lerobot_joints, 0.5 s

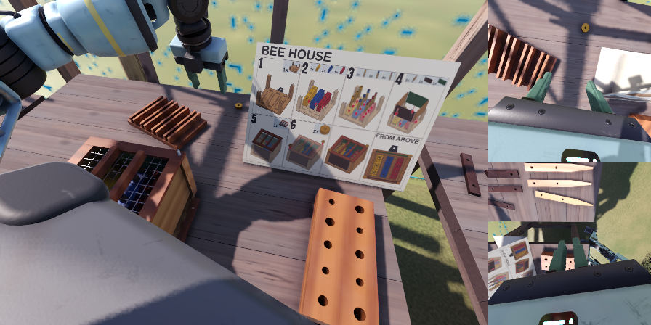R joints 160 64 -108 105 -67 105 101, 440 -366 302, 0 0 -100, -86 -51 0, 14. L joints 121 55 -83 93 82 -90 -132, 584 354 170, 22 4 -97, 18 -98 0, 66. Torso joints 384. Base. Head 29 51. Camera 189 36 480, 55 30 -78, 48 -88 0
{"right_j1.pos": 160.5, "right_j2.pos": 64.3, "right_j3.pos": -107.9, "right_j4.pos": 105.5, "right_j5.pos": -67.3, "right_j6.pos": 104.7, "right_j7.pos": 101.0, "right_grip.pos": 13, "left_j1.pos": 120.6, "left_j2.pos": 55.4, "left_j3.pos": -82.8, "left_j4.pos": 93.2, "left_j5.pos": 81.9, "left_j6.pos": -90.1, "left_j7.pos": -132.3, "left_grip.pos": 60, "t1.pos": 383.7, "forward.pos": 0.0, "left.pos": 0.0, "turn_left.pos": 0.0, "pan.pos": 28.7, "tilt.pos": 51.5}

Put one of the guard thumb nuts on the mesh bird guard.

{"right_j1.pos": 160.4, "right_j2.pos": 64.3, "right_j3.pos": -107.9, "right_j4.pos": 105.5, "right_j5.pos": -67.4, "right_j6.pos": 104.6, "right_j7.pos": 101.0, "right_grip.pos": 13, "left_j1.pos": 114.5, "left_j2.pos": 45.8, "left_j3.pos": -85.3, "left_j4.pos": 76.1, "left_j5.pos": 72.9, "left_j6.pos": -75.0, "left_j7.pos": -137.7, "left_grip.pos": 35, "t1.pos": 384.3, "forward.pos": 0.0, "left.pos": 0.0, "turn_left.pos": 0.0, "pan.pos": 28.6, "tilt.pos": 51.5}
